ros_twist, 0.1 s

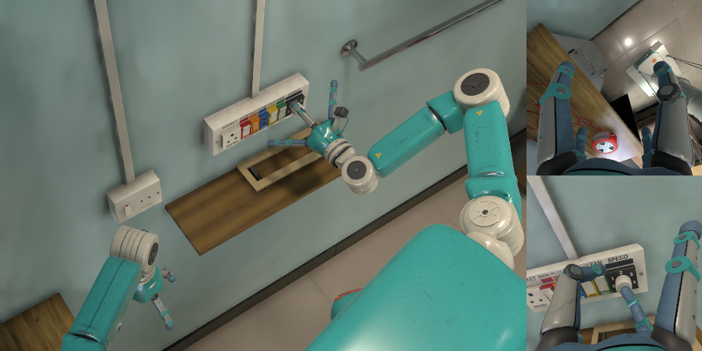R 532 -344 221, 98 -21 -1, -11 -50 -86, 33, tips 0 -25 123, 96 0 109, 0 22 120, -96 0 108. L 475 175 110, 0 0 -100, 0 -100 0, 126, tips 0 73 123, 73 0 123, 0 -73 123, -73 0 123. Base. Camera -76 517 1431, 37 -45 -81, -73 -68 5

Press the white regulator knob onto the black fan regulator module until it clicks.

right_twist: {linear: {x: 0.025, y: -0.011, z: 0.000}, angular: {x: 0.00, y: 0.00, z: 0.00}}
right_gripper: {position: 0.037}
right_thumb: {thumb_x: 0.000, thumb_y: 0.000, thumb_z: 0.000}
right_index: {index_x: 0.000, index_y: 0.000, index_z: 0.000}
right_middle: {middle_x: 0.000, middle_y: 0.000, middle_z: 0.000}
right_ring: {ring_x: 0.000, ring_y: 0.000, ring_z: 0.000}
left_twist: {linear: {x: 0.000, y: 0.000, z: 0.000}, angular: {x: 0.00, y: 0.00, z: 0.00}}
left_gripper: {position: 0.126}
left_thumb: {thumb_x: 0.000, thumb_y: 0.000, thumb_z: 0.000}
left_index: {index_x: 0.000, index_y: 0.000, index_z: 0.000}
left_middle: {middle_x: 0.000, middle_y: 0.000, middle_z: 0.000}
left_ring: {ring_x: 0.000, ring_y: 0.000, ring_z: 0.000}
cmd_vel: {linear: {x: 0.000, y: 0.000}, angular: {z: 0.00}}
